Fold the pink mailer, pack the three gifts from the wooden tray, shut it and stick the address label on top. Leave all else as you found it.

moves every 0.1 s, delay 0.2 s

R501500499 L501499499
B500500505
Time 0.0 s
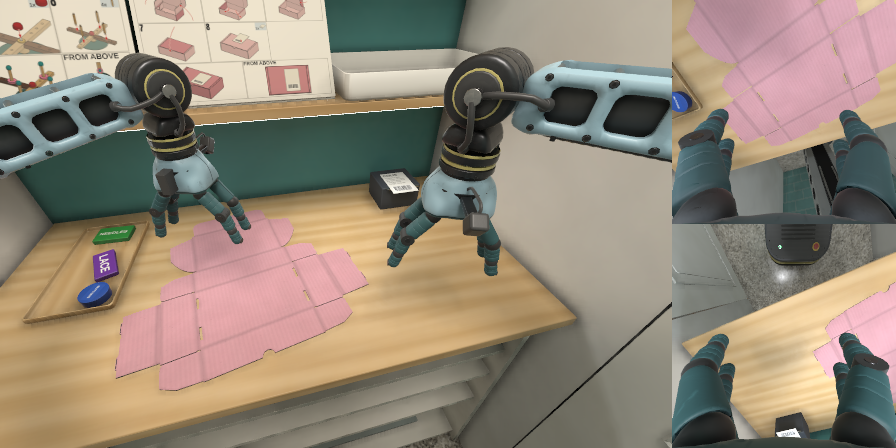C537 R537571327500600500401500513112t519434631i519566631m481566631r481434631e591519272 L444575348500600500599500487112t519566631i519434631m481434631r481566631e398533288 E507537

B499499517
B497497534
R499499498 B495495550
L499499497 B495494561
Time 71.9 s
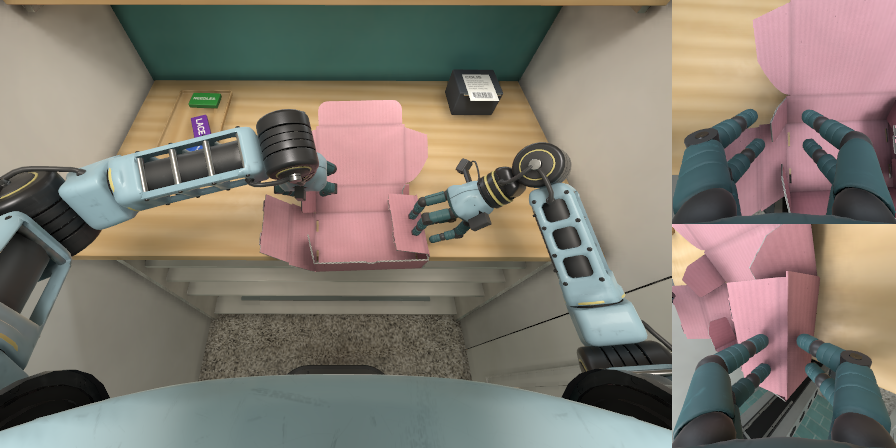C560 R544628324438579498578562503029t519477630i519521630m481532631r481477630e593604253 L484613341502589545600499499042t519524631i519466631m481472631r481528631e411572295 E500560

Rm500503500 L498511506t500495500i500505500m500505500r500495500
Ri500502500r500499500 L499513506t500495500i500506500m500505500r500495500
L500513505t500495500i500506500m500505500r500495500
Rt500502500i500497500m500497500r500504499 L499514505t500495500i500506500m500505500r500495500
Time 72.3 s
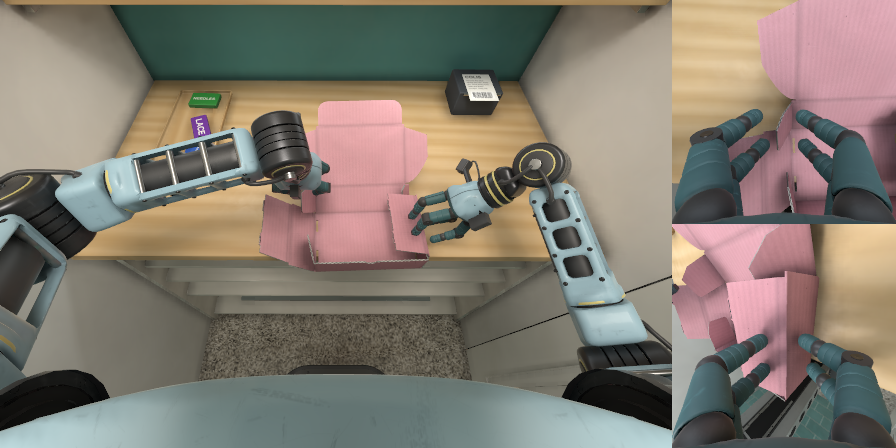C560 R544628324438579498578562503031t519476630i519523630m481534631r481476631e593604253 L483617344502589545600499499030t519518631i519472632m481477631r481523631e410573294 E500560

Rt500505499i500493498m500492499r500508498 L499513505t500495500i500506500m500505500r500495500
Rt500506499i500491498m500490499r500511498 L500513506t500495500i500506500m500505500r500495500
Rt500504499i500495498m500494499r500508498 L500512506t500494500i500506500m500505500r500495500
Rt500501500i500500501m500500501r500504499 L501510505t500494500i500506500m500501500r500495500
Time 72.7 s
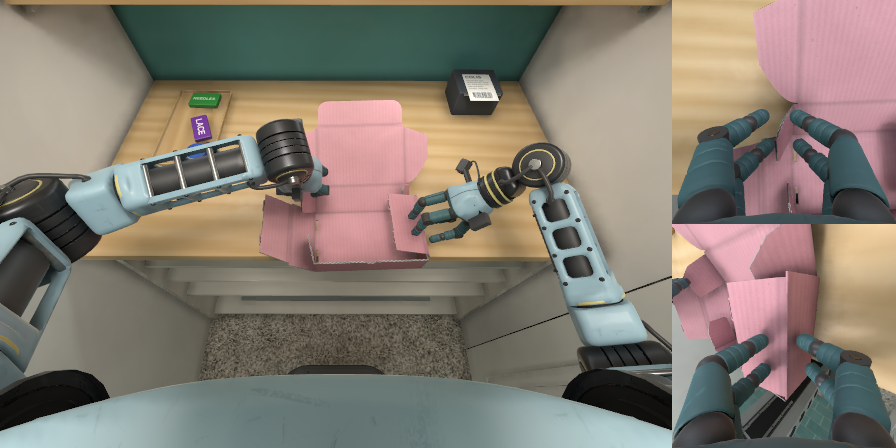C560 R544627324438578498578562503024t519478630i519518629m481529630r481478630e593604253 L483622346502589545600499499017t519512631i519479632m481483631r481517631e411575294 E500560

Rt500505500i500499501m500504501r500504500 L500507503t500494500i500506500m500499500r500495500
Rt500501501i500503502m500506501r500500501 Li500506500r500495500
Rt500497500i500506501m500506500r500499500 Li500506500r500495500
Rt500497500r500498500 Li500506500r500495500
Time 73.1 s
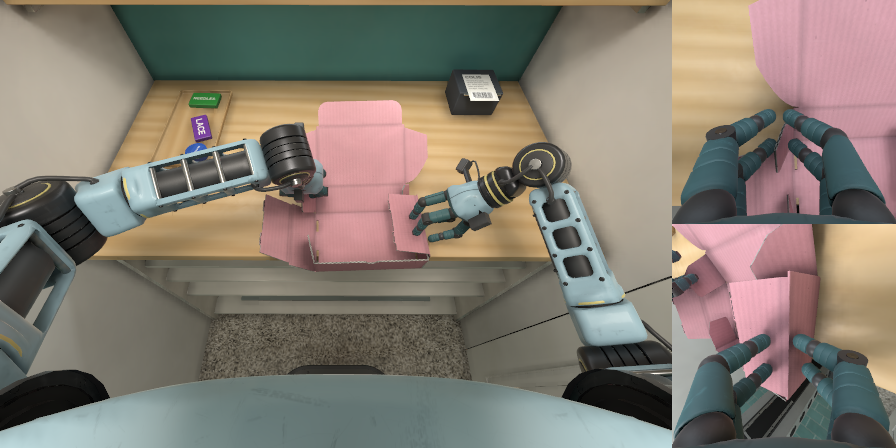C560 R544627325438578498578562503024t519478631i519518630m481531631r481479630e593604253 L483625348502589545600499499002t519505631i519486632m481484631r481510631e412576294 E500560

Ri500505500m500503500r500498500 Li500506500r500495500
Rt500498500 Li500506500r500496500
Rm500502500 L501499496502500502500t500498499i500504498m500504499r500497499
Rt500500501m500500501 L502499492504500504500t500492496i500511494m500512496r500491495
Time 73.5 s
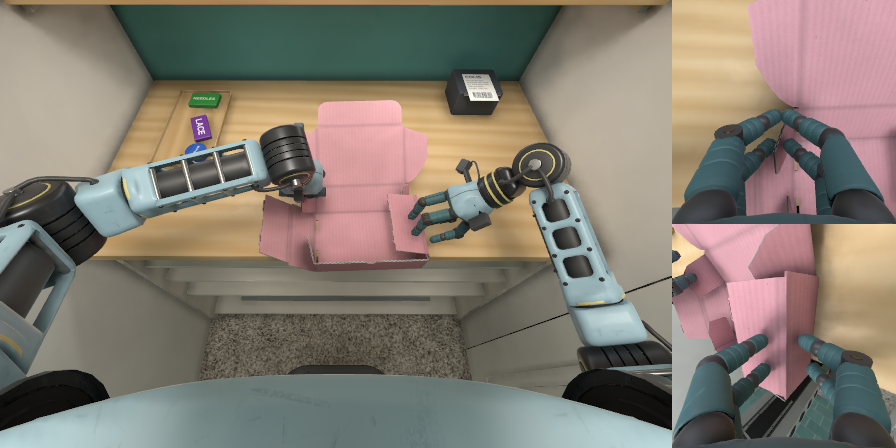C560 R544628324438579498578562503032t519476630i519523630m481534631r481476630e593604253 L483625348502589545600499499000t519505632i519491632m481484631r481506631e412576293 E500560

Rt500504499i500494499m500494499r500506499 L504499487507499507500t500496498i500506497m500506498r500496498
Rt500507498i500489497m500489498r500511497 L506499483510498509500t500495499r500498499
L507500480511496510500i500505498r500498499e516502506
Rt500502500i500498500m500497500r500506499 L508502479512495510500t500496498e521498509
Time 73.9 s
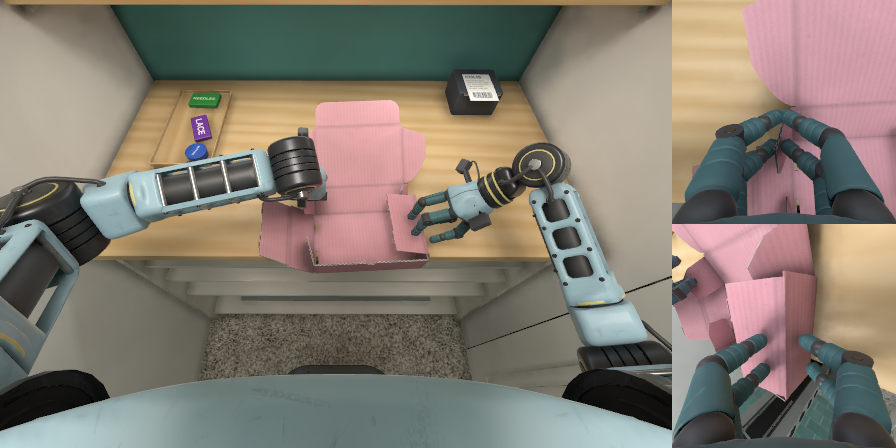C560 R544628324438579498578562503025t519478630i519519629m481530630r481477630e593604253 L485625344495586552600506500000t519504631i519492631m481487630r481504630e414576294 E500560

Rt500498501i500504501m500503501r500502500 L508505479512493510500e524495511
Rt500497501i500506502m500506501r500499501 L508507480512492509500t500497498i500505497e527496511
Rt500497501i500506502m500506501r500498501 L507509481512491507500e528497510
Rt500497501i500505501m500505501r500498501 L506510482512490505500e529499508
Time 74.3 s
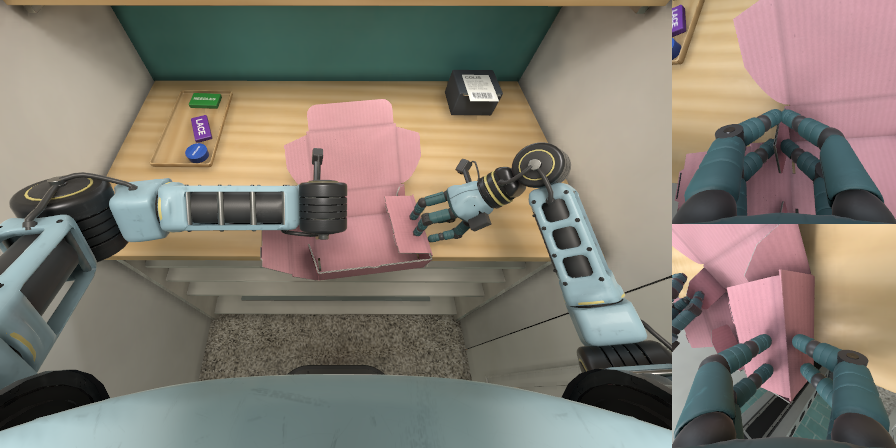C560 R544628324438579498578562503024t519479630i519518629m481528630r481479629e593604253 L487626338481575563598518509000t519503631i519491631m481487630r481503630e422576298 E500560

Rt500496501i500507502m500496501r500494502 L505510484511490503500t500497499i500505498e527500506
Ri500505501r500493502 L503511486509492501500t500498499e523502503
Rr500493502 L502508492505495500500
Rt500499500m500498500r500495501 L499507497i500504499
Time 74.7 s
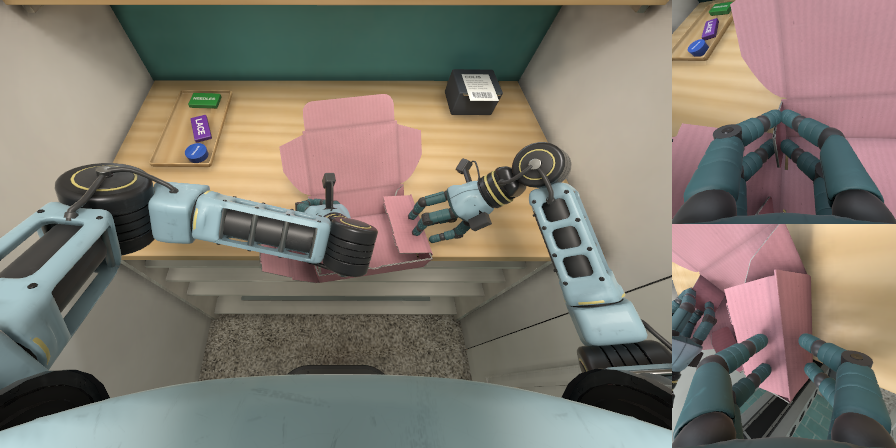C560 R544628325438579498578562503035t519474631i519525631m481528631r481474631e593604254 L489628332469563571595519524000t519504631i519491630m481487630r481504630e431575301 E500560

Rr500496501 L497500502498501500500
hold
R499499500 Li500503499
Rr500499500
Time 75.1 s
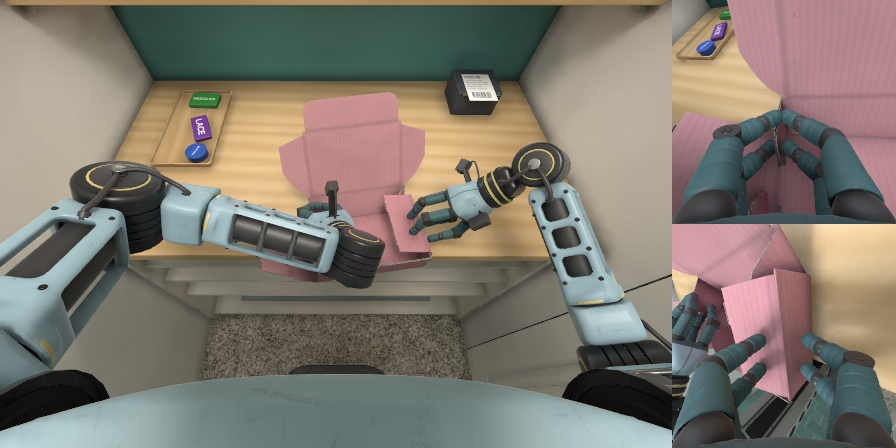C560 R544628325438579498578562503036t519474631i519526631m481527631r481471632e593604254 L489628332469563571595520524000t519504631i519491630m481487630r481504630e433574301 E500560

Rr500501500
L498502499t500498499
Rr500502500 L497507498500498499500
L496510497
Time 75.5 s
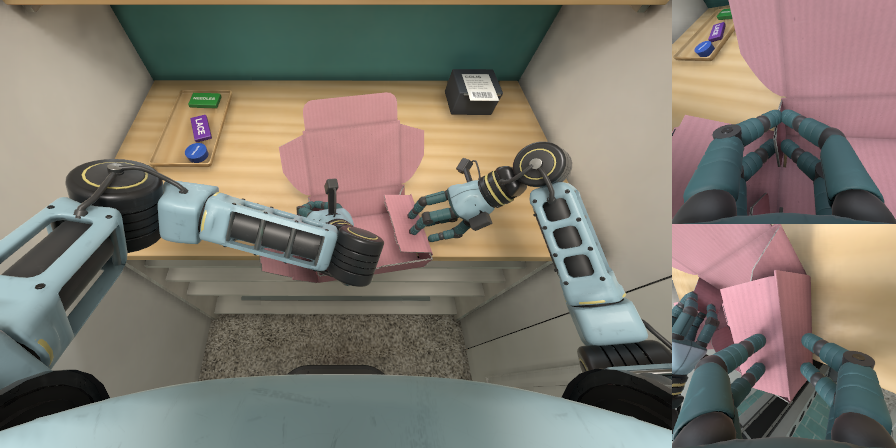C560 R544627325438579498579562503036t519474631i519526631m481527631r481470632e593604254 L489628332469563571595520524000t519504631i519491630m481487630r481504630e432574301 E500560

Rr500503500 Le501502499
R498501500r500503499
Rr500504499 L497508502498499499500t500498499i500502500
L497508502
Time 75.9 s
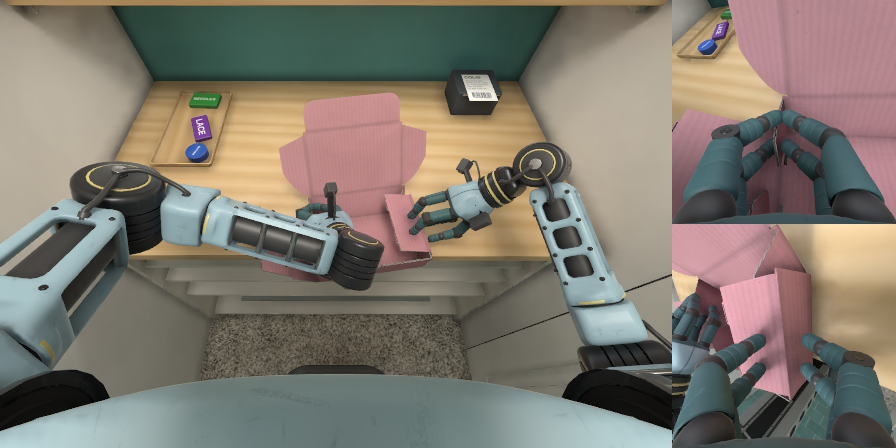C560 R544628325438579498578562503036t519474631i519526631m481527631r481471631e593604255 L489629332468562572595519526000t519504631i519492629m481487630r481504630e433575301 E500560

Rr500504499 Lt500499499
Rr500505499 L499501501500500500500
hold
Rr500506500
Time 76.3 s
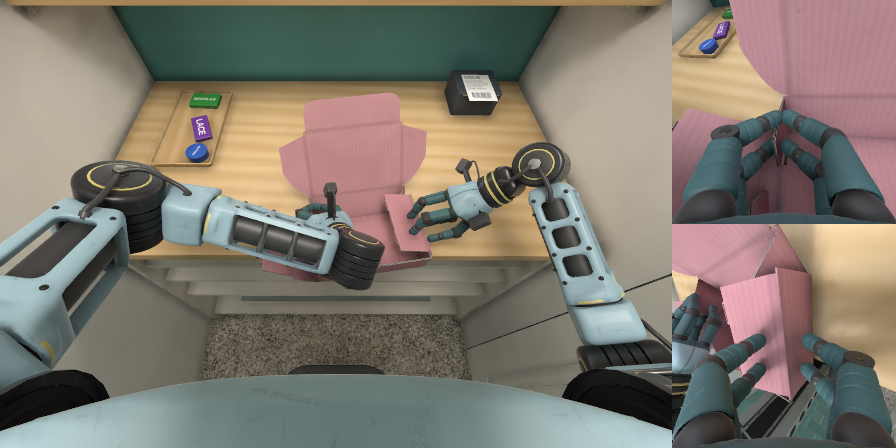C560 R544628325438578498578562503036t518474631i519526631m481527631r481471631e593604254 L489629332467561572594519527000t519505630i519492629m481487630r481504630e433575301 E500560

hold
hold
L499500499500500500500
Rr500506499
hold
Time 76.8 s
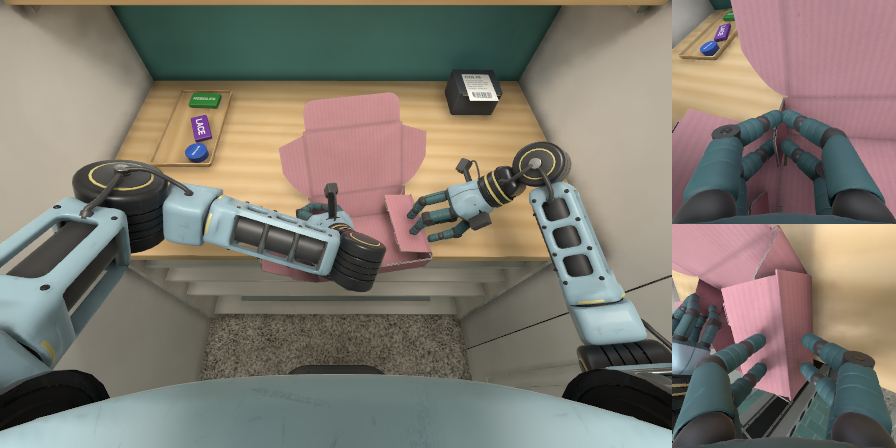C560 R544627325438578498578562503036t518474631i519526631m481527631r481472631e593604254 L489628331467561572594519527000t519505630i519492629m481487630r481504630e434574301 E500560

hold
Rr500506499 L499500499500500500500
hold
Rr500506499
Rr500507499
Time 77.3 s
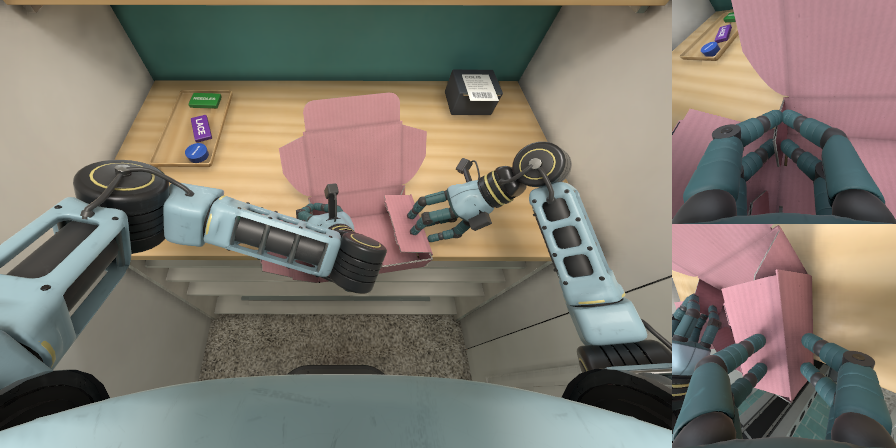C560 R544627325438578497578562503036t518474631i519526631m481527631r481473631e593604254 L489628331467560573594519527000t519505630i519491630m481487630r481504630e434575301 E500560

hold
Lt500500499i500501499m500503499r500499499
Lt500506501i500495501m500499500r500505501
Lt500514501i500488501m500495500r500513501
Lt500516501i500487502m500494501r500515501
Lt500511500i500488502m500495501
Lt500504500m500497500
Rr500508499 Li500498500m500499500
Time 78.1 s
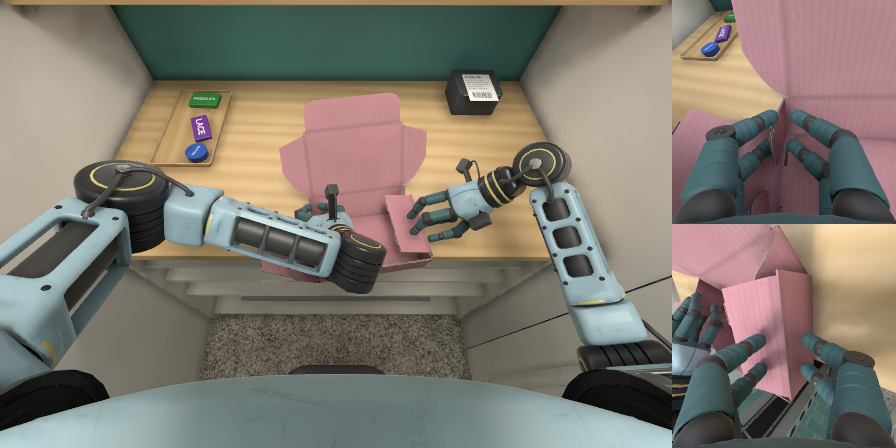C560 R544627325438578497578562503036t518474631i519526631m481527631r481473631e593604254 L489628331467560573594519527021t519519631i519482631m481481631r481516631e434575301 E500560

Li500501500
L498500501499500499500t500499500m500501500
L496502503496499498500e495495502
L494502505493498497500i500501500e493491503
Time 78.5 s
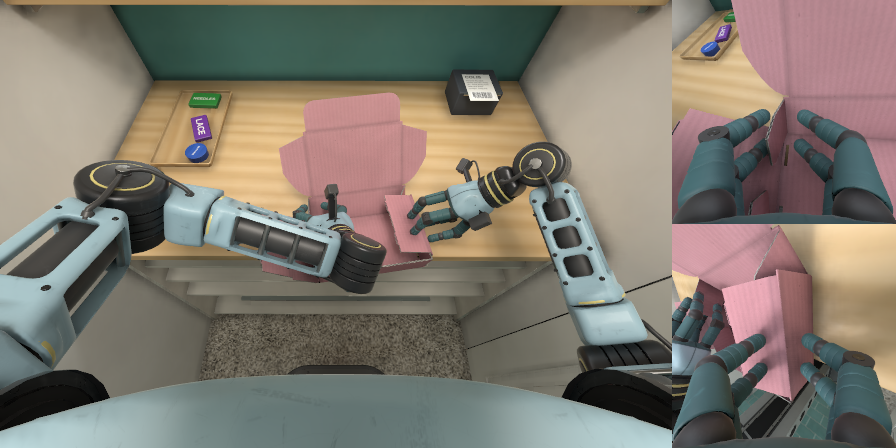C560 R544627325438578497578562503036t518474631i519526631m481527631r481473631e593604254 L489628331467560573594519527026t519521631i519478631m481479631r481519631e434575301 E500560

L494497505493498498500t500499500i500501500e493488504
L493492505493497498500e493486504
L493490505494497498500e493486504
L494490505494497498500e494486504
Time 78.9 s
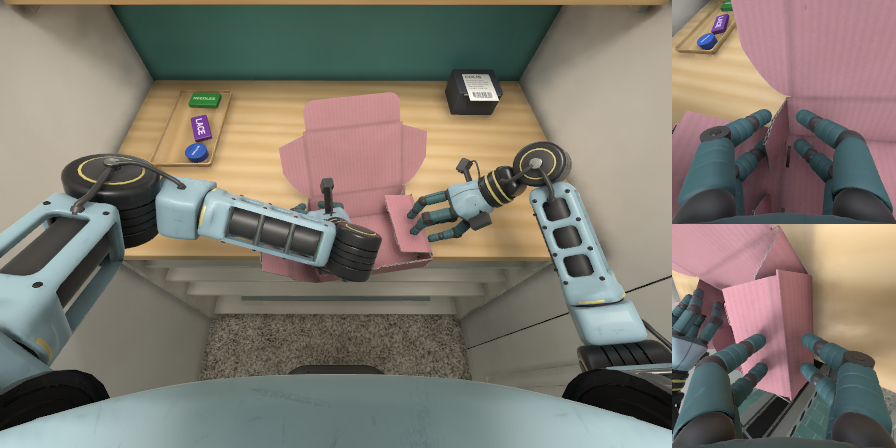C560 R544627325438578497578562503036t518474631i519526631m481527631r481473631e593604254 L487628333467566567594519527024t519520631i519480631m481480631r481520631e431571302 E500560

L495491504495497498500e497486504
Rr500508499 L496493503496497499500e498489503
L497496502
hold
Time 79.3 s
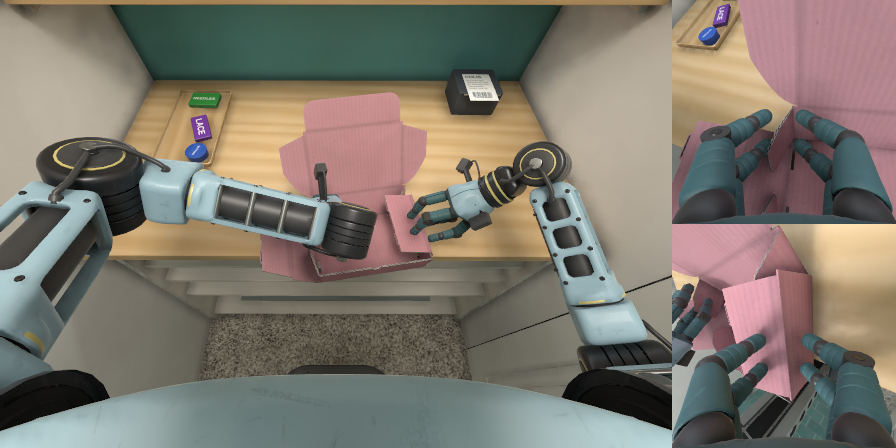C560 R544627325438578497578562503036t518474631i519526631m481527631r481473631e593604254 L485625334466572561594519530023t519520631i519480631m481480631r481520631e430566303 E500560

hold
hold
hold
hold
L498500499
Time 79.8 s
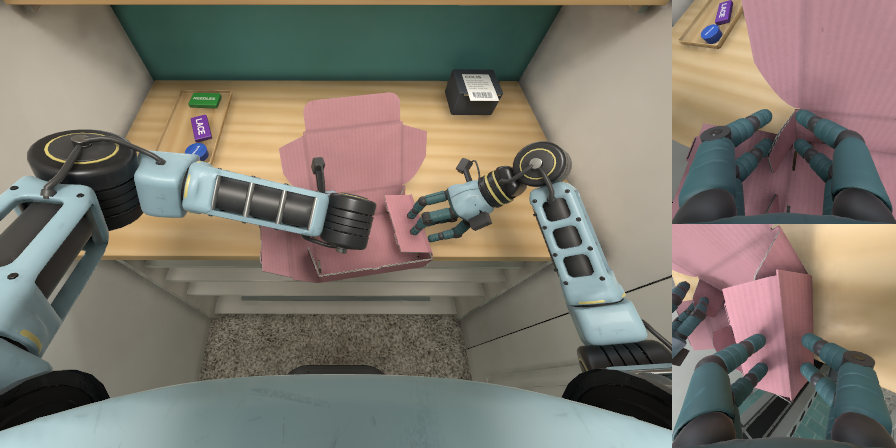C560 R544627325438578497578562503036t518474631i519526631m481527631r481473631e593604254 L485625335466572560593519531023t519520631i519480631m481480631r481520631e430565303 E500560

Rr500508498
hold
hold
hold
L499499499501502499500t500494500i500505500m500505500r500495500
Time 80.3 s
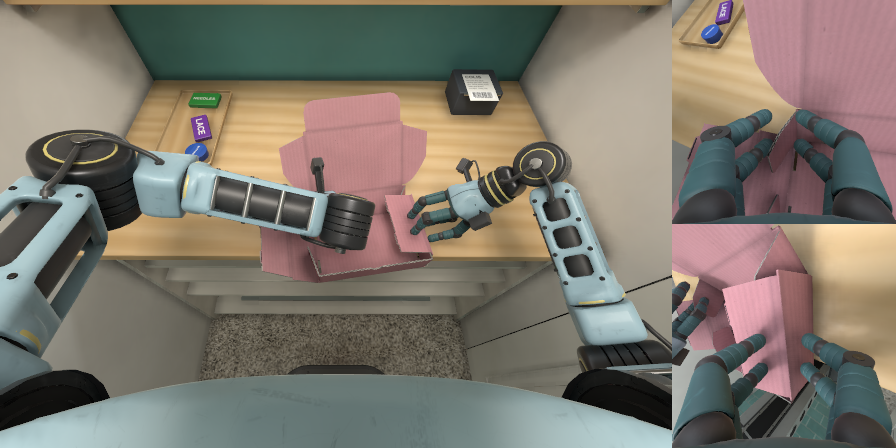C560 R544627325438578497578562503036t518474631i519526631m481527631r481474631e593604254 L484625335466572560593519531023t519520631i519480631m481480631r481520631e429565303 E500560

L498499498501503498500e494492501
L497499497501504497500t500494500i500506500m500506500r500495500
L497500497500504497500t500494500i500506500m500506500r500495500e491489501
Lt500494500i500505500m500506500r500495500
Rr500507499 L498500499t500494500i500506500m500506500r500495500
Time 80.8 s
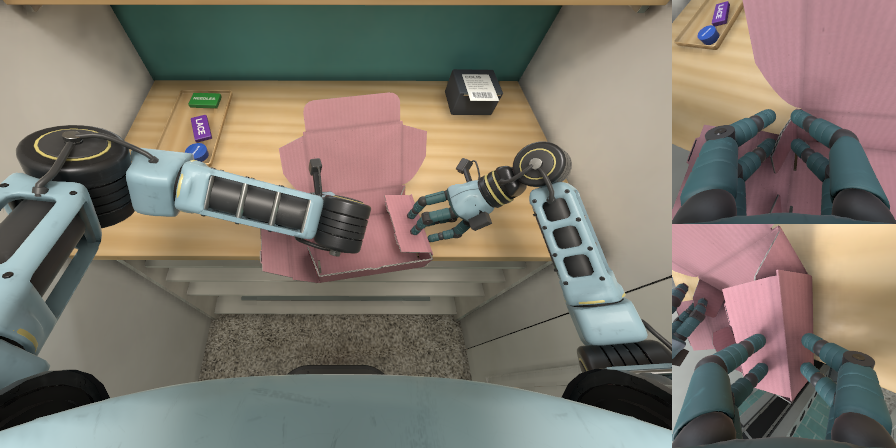C560 R544627325438578498578562503036t518474631i519526631m481527631r481474631e593604254 L484625334471573562595516527010t519512631i519486631m481486631r481514631e427563303 E500560

Lt500494500i500506500m500506500r500495500
Li500506500m500506500r500495500
Lt500499500i500503500m500502500r500499500
Lt500495497i500508496m500509496r500493497
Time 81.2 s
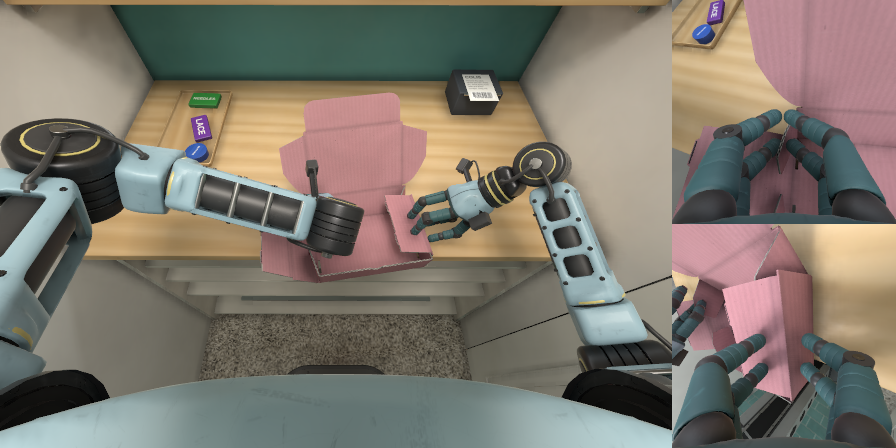C560 R544627325438578497578562503036t518474631i519526631m481527631r481474631e593604254 L483625334472573562595515526000t519506632i519492632m481491632r481509631e426562303 E500560

Lt500496498i500505497m500506497r500495498
L500500499r500495498
L501500497501499501500e507497502
Rr500507500 L503501494502498503500e513497503
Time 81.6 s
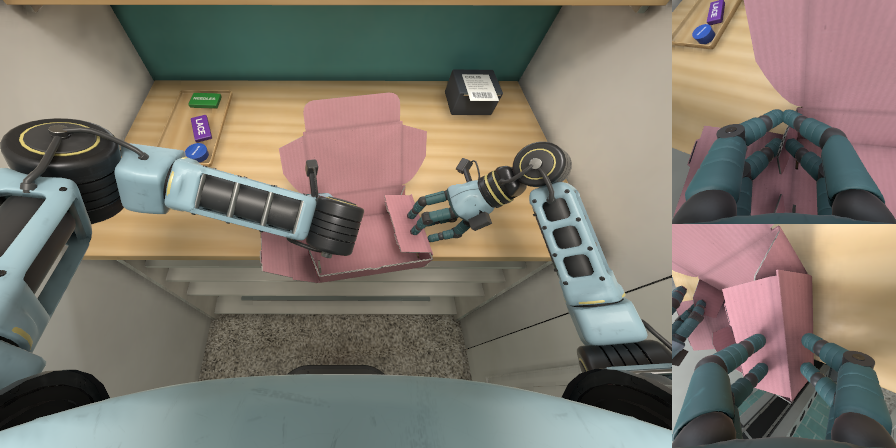C560 R544627325438578497578562503036t518474631i519526631m481527631r481474631e593604254 L483625334472573562595515526000t519505631i519492631m481492632r481509631e426562303 E500560

L504503492503496504500e520497504
L506504490503494505500e524498504
Rr500506499 L506506489503493504500r500496498e525500503
L506507489504494504500t500498498i500504498e524503501
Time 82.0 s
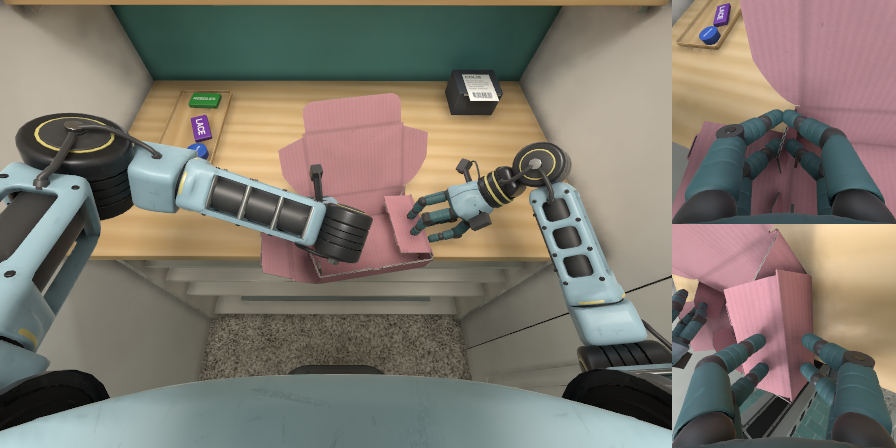C560 R544627325438578498578562503036t518474631i519526631m481527631r481474632e593604254 L485625332466570563594519530000t519505631i519492631m481492632r481508631e432561305 E500560

Rr500505499 L504508489505497502500e520503500
L503509492506501501500t500498499e515501500
Rr500504499 L503510497505505500500e510496501
L502509503504507500500e507491502
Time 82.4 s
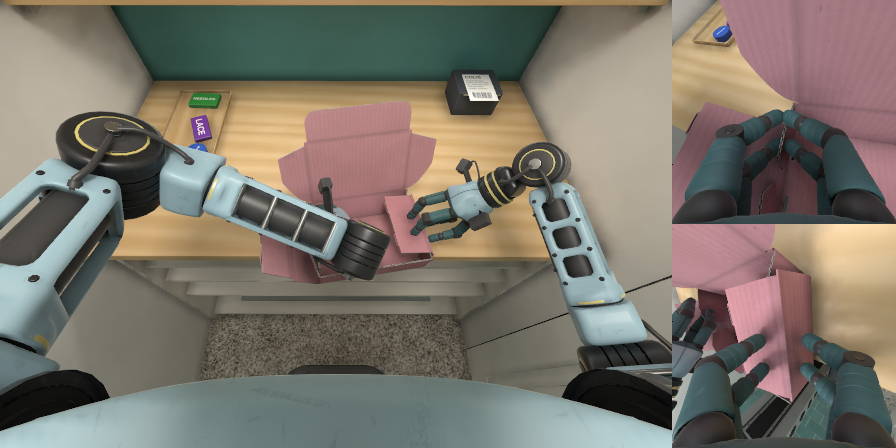C560 R544628325438578498578562503036t518474631i519526631m481527631r481475631e593604254 L486628328461565565591520535000t519505630i519493631m481492632r481508630e439561305 E500560

L502507506503507500500e505489502
Rr500503499 L500504508502506500500e502489502
Lt500495497i500508496m500510495r500493497
Rr500502499 Lt500489494i500517491m500520489r500483491
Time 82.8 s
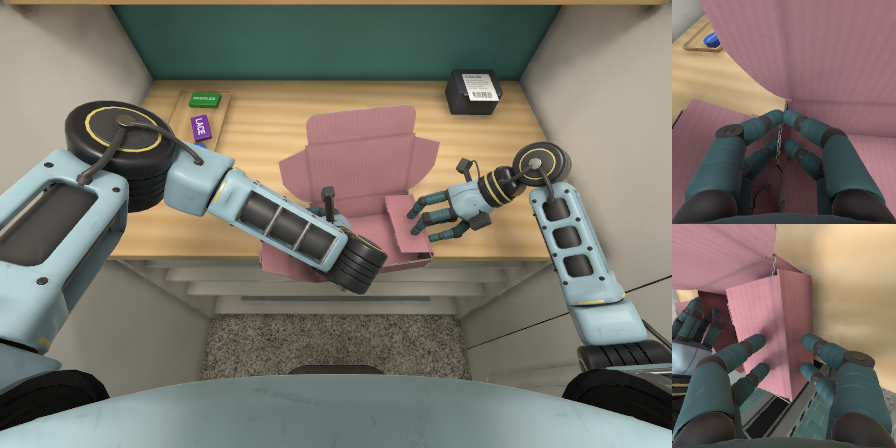C560 R544627325438579498578562503036t518474631i519526631m481527631r481475631e593604254 L487630330466562571594519529000t519505631i519493630m481492632r481507630e442558306 E500560

L499501501t500483490i500525484m500528482r500475485
Li500525484m500527483
Rr500502500
hold
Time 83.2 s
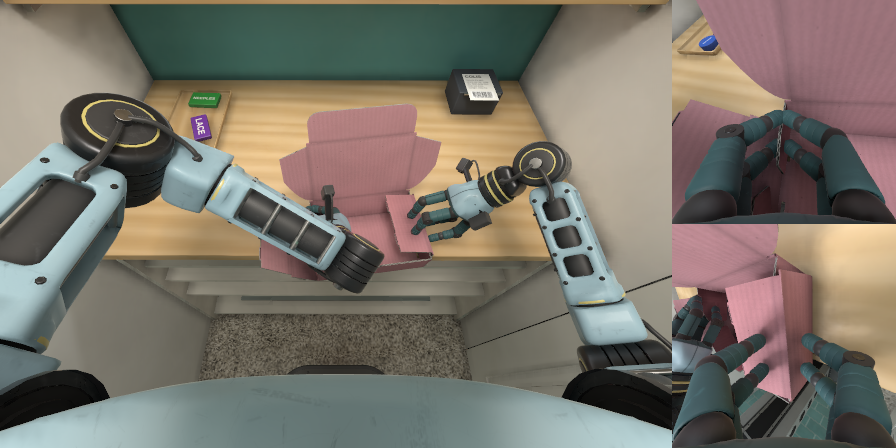C560 R544627325438579498578562503036t518474631i519526631m481527631r481475631e593604254 L488630331467562571594519527000t519504630i519494630m481493631r481506629e441557306 E500560

Rr500501500 L499502498
L499503497
L500504494
L500504492
Rr500501501 L500505491
Rr500500501 L500504492
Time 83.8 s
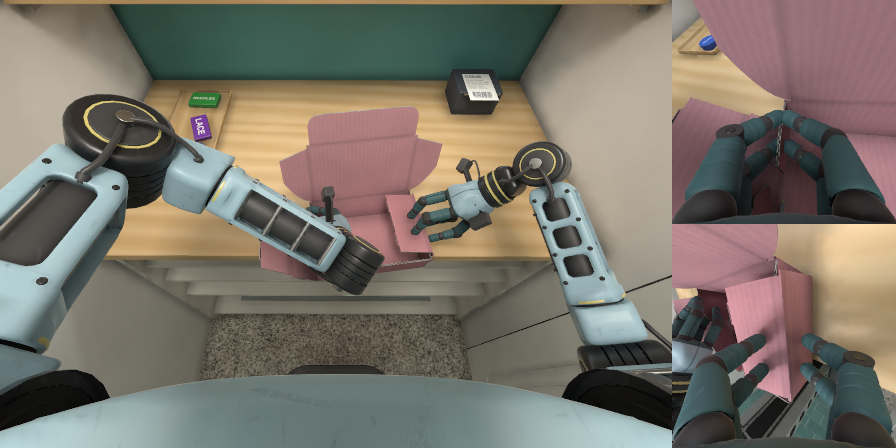C560 R544627325438579498579562503036t518474631i519526631m481527631r481474631e593604254 L488630330467562572594519527000t519504630i519494630m481493631r481506629e442558306 E500560

L500504494
hold
L499503497
hold
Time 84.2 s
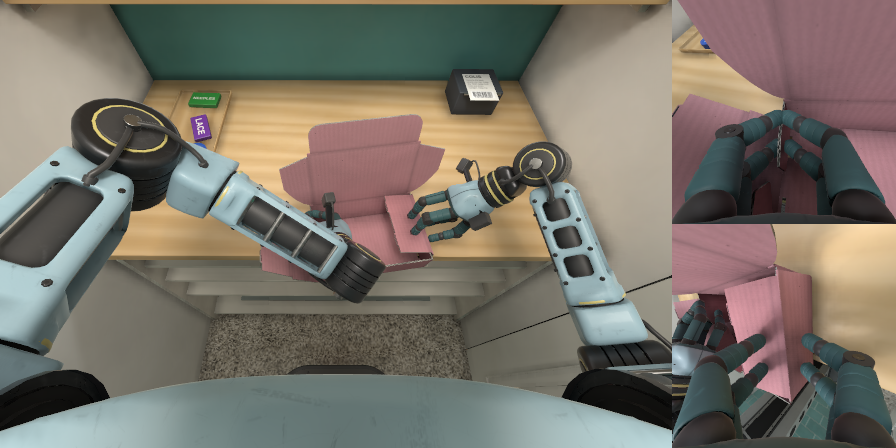C560 R544627324438579498579562503036t518474631i519526631m481527631r481474631e593604254 L488631328467561572594518528000t519503629i519493630m481493631r481506630e443558306 E500560

hold
R497501501504498499500t500495500i500505500m500504500r500495500
R495501503508497499500r500494500
R493502504513495498500m500504500r500494500
R491503505516494496500r500496500
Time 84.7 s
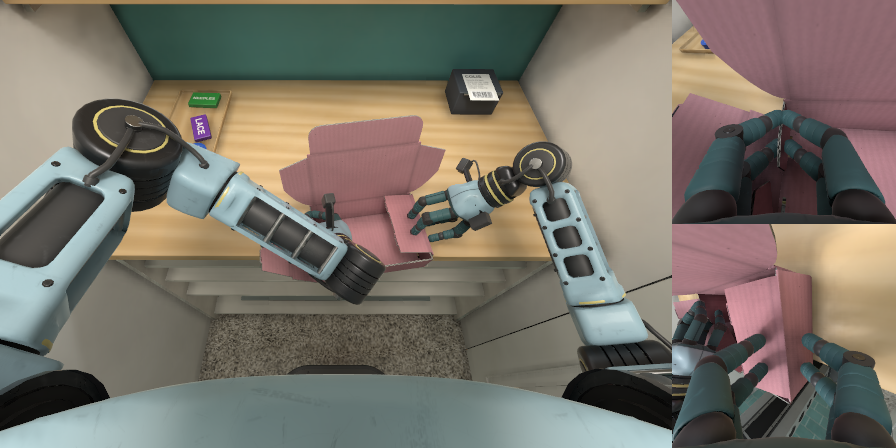C560 R544627325438579499579562506041t518471631i519528631m481528631r481472631e593604253 L488631328467560572594518528000t519503629i519493630m481493631r481506630e443558306 E500560

R490505505517494492500r500497500
R490506505515496489500
R491507503511499485500
R492507502508502483500r500502500
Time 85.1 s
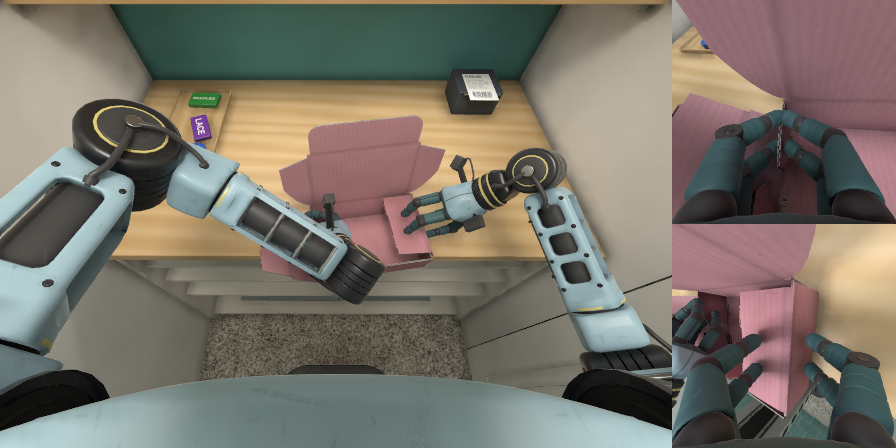C560 R541629327443582509581554522046t518469631i519531631m481531631r481466631e594604252 L488631328467560572594518528000t519503629i519493630m481493631r481506630e443558306 E500560

R493506501505504483500e496500505
R495505500504504486500r500503500e494501505
R497504499502503491500r500503500
R498502499r500504501 Li500524486
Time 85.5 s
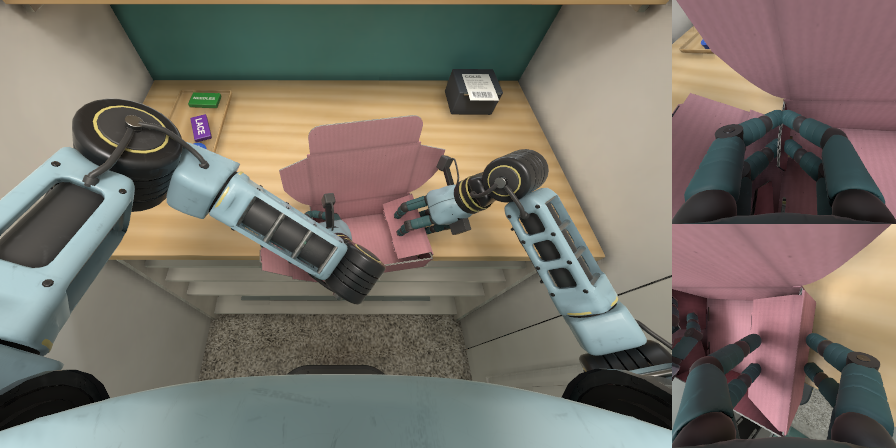C560 R539631328460590517590536524046t518469631i519531631m481531631r481466631e593604253 L488631328467560572594518528000t519503629i519493630m481493631r481506630e443558306 E500560

hold
Li500525485
hold
R499501500501500498500t500505500i500495500m500495500r500501500
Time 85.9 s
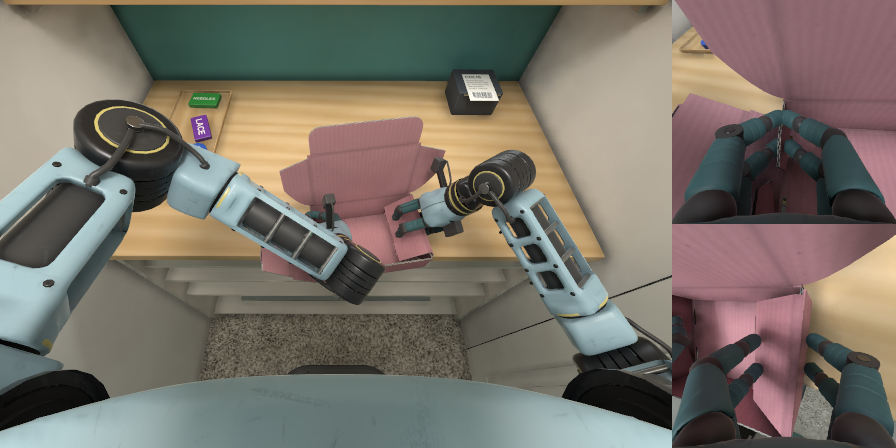C560 R539632328465592519592531523046t518469631i519531631m481531631r481468631e593605253 L488631328467560572594518528000t519503629i519493630m481493631r481506630e443558306 E500560

R500505501502502492500 Li500524486
R501508501503504485500t500505500i500495500m500495500r500500499 Li500525485
R502508501503504484500t500505500i500498500m500495500r500501500
R502506501502504486500t500505500i500501500m500495500r500501500e501496511
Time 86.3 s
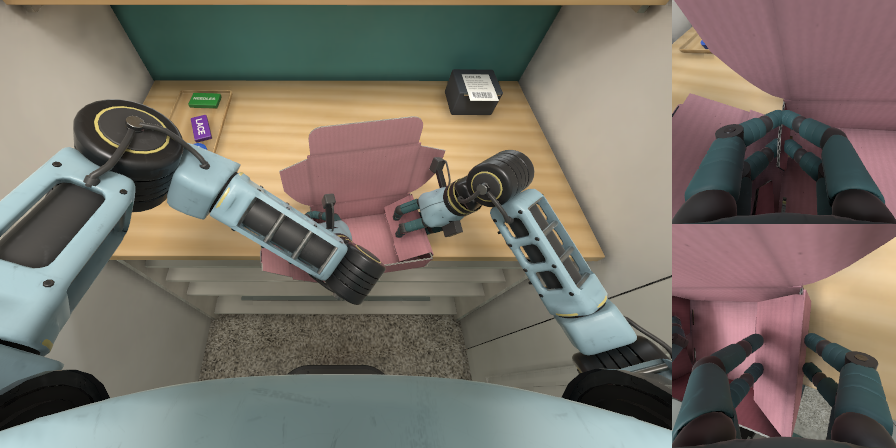C560 R539633328470593521594526522038t518473631i519527631m481528631r481468631e593604255 L488631328467560572594519528000t519503629i519494630m481493631r481506630e443558306 E500560

R503504501t500505500m500494500r500500501e505494509
R503502501501501495500t500499500m500494500e507493507
R502501500501501495500m500494500
R500500500501502492500m500494500e503494510
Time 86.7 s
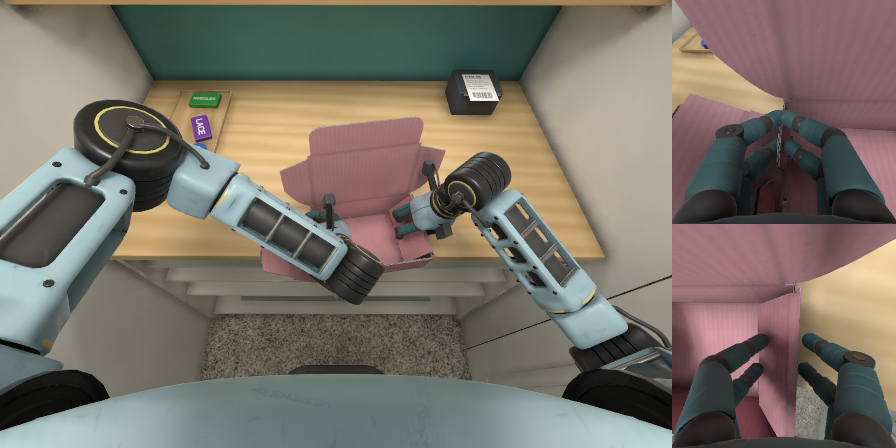C560 R541635329485596524598511519034t518477631i519527631m481522631r481468631e594603258 L488631328467560572594518528000t519502629i519494630m481493631r481506630e443558306 E500560

R498501500502503490500m500494500e502492515
R498502500502504488500t500507498i500491498m500491497r500510498e502491518
R497503500502504488500i500490498r500511498
R497503500502503488500t500508499i500489498m500490496r500511498e496495517
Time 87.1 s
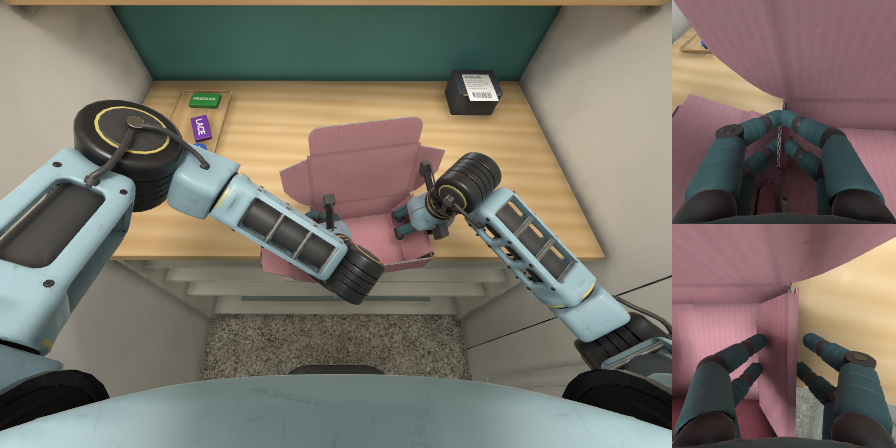C560 R541635329495597526599501516036t518475631i519527631m481518632r481467632e595600262 L488631328467560572594518528000t519502629i519493630m481493631r481506630e443559306 E500560

R497502500502503490500t500506499i500492498m500488495r500508498
R498501499501502493500i500494498m500486494r500507498e499494512
R500500499499500502500t500505499i500494498m500485494r500506499e509491504
R501498499498497512500t500506499i500493498m500484494r500506499e519489495
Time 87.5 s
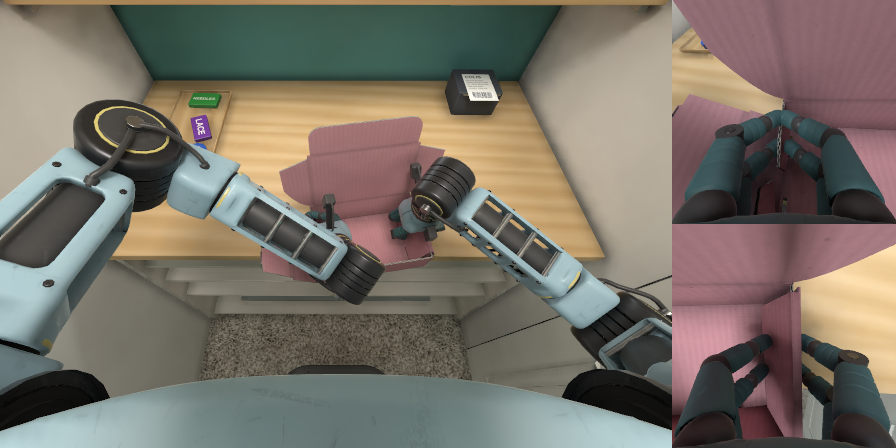C560 R541636329509596528598487512020t518481630i519518629m481516631r481476630e593598267 L488631328467560572594519528000t519501628i519493630m481493631r481506630e443558306 E500560

R502497499497495519500t500506498i500492497m500484493r500507498
R503497499497494521500t500507497i500492497m500483493r500508498
R503497500497495520500t500507497i500492497m500483493r500508498
R503498500497496516500t500508497i500493497m500484493r500509498
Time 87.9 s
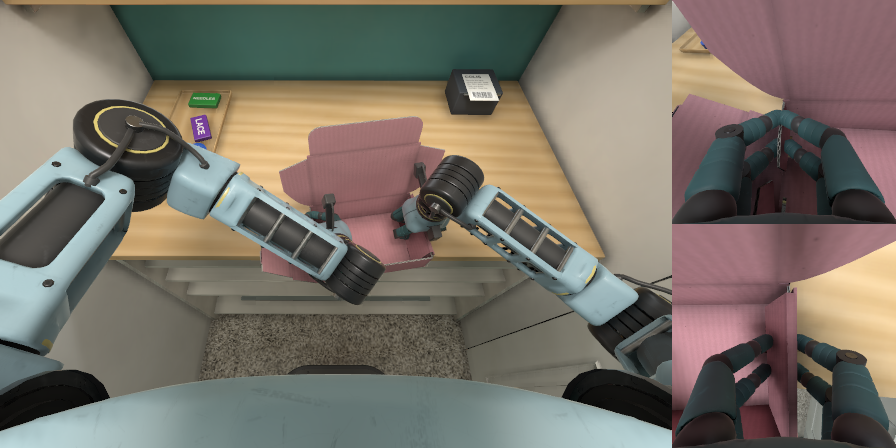C560 R542635329495597525599501517016t518482630i519514628m481513630r481479629e601595264 L488631328467561572594519528000t519501628i519493630m481493631r481506630e443558305 E500560

R501500500499499505500t500508497i500493497m500484493r500509497
R499502500501503493500t500509497m500485493r500510497 Li500528483
R497502500503505484500t500510496i500494498m500485493r500512496 Lt500488493
R495501500504506480500t500511495i500493497m500484492r500512495
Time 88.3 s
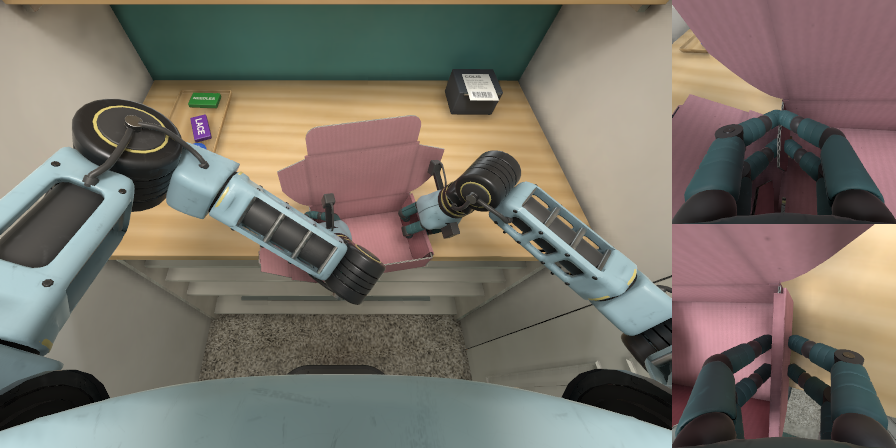C560 R542635329480595522597515521011t518483629i519510627m481509628r481480629e603593261 L488631328467561572594519528000t519500628i519492630m481493631r481506630e443558306 E500560

R495501499504506479500i500492496m500483491r500512495
R495501499504506480500t500510496i500490496m500481490e482500523 Li500526484
R497500499503505485500t500510496i500488495m500480489r500511496
R498500500r500510497
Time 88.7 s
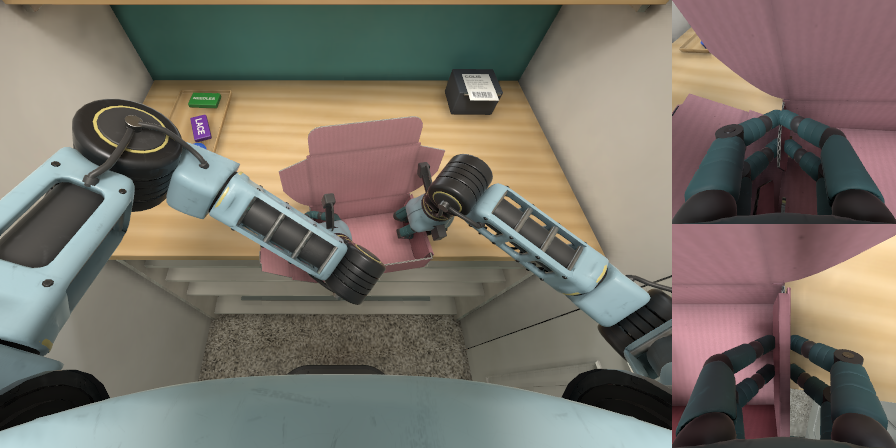C560 R542636329507596527598489514008t518486628i519511627m481509629r481484628e597595268 L488631328467561572594519528000t520500628i519492630m481493631r481506630e443558306 E500560

Ri500487494m500479488r500509497
hold
hold
L499500499500500500500
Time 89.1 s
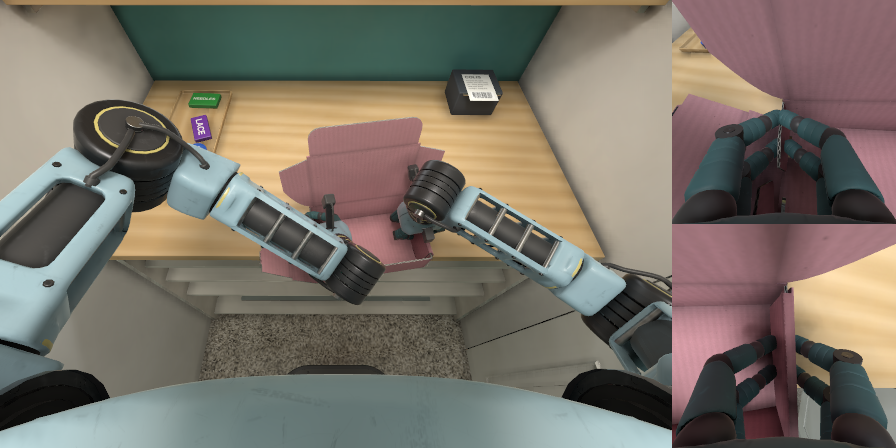C560 R542636329514595528598482511008t518487628i519510627m481509629r481485627e596595270 L488631328467561572594519528000t520500627i519492631m481493631r481506630e443559306 E500560

Li500528483
hold
hold
L499500499500500500500
Rr500508498
